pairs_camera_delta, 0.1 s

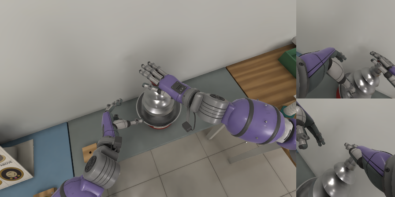R 38 -29 630, -34 5 94, -64 -74 -19, 29, tips 56 104 74, 27 144 96, 5 153 102, -18 146 96. L -67 46 588, 62 -32 72, 74 56 -38, 93, tips 15 7 124, 24 -101 125, 7 -101 125, -10 -40 66. Base. Camera 825, -8 -46 -88

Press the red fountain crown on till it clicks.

R: position x=+2 y=+8 z=+22 rotation rx=-0.7 ry=+0.5 rz=-0.1 grip=-1 thumb thumb_x=+0 thumb_y=+0 thumb_z=+0 index index_x=+0 index_y=-1 index_z=+2 middle middle_x=-1 middle_y=-1 middle_z=+1 ring ring_x=+0 ring_y=-2 ring_z=+2 | L: position x=+0 y=-1 z=+2 rotation rx=-0.1 ry=+0.0 rz=+0.0 grip=+1 thumb thumb_x=+0 thumb_y=+1 thumb_z=+0 index index_x=+0 index_y=-1 index_z=+0 middle middle_x=+0 middle_y=-1 middle_z=+0 ring ring_x=+0 ring_y=+0 ring_z=+0
